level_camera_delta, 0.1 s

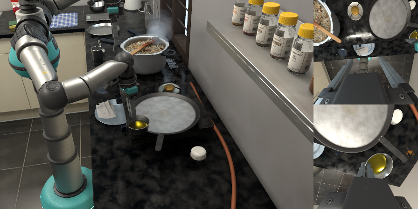R -95 711 925, 9 99 -13, 49 -16 -86, 4. L -177 501 1199, 0 100 0, 21 0 -98, 80. Camera 1807, 0 57 82, 100 1 0

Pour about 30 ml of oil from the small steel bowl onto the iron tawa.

R526487541500500499496 L500500500
